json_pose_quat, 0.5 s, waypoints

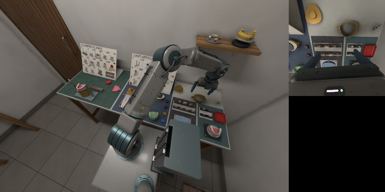R -328 -471 177, 0 0 -100, -100 -6 0, 110. Base. Head -74 54. Camera -55 80 734, 17 -57 -80, -96 -28 0
{"arm": {"position": [-0.328, -0.471, 0.177], "rotation": [0.001, -0.729, 0.684, -0.001], "gripper": 0.110}, "base": [0.000, 0.000, 0.000], "head": [-1.283, 0.934]}

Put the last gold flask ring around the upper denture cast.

{"arm": {"position": [-0.391, -0.553, 0.069], "rotation": [0.000, -0.729, 0.684, -0.001]}}
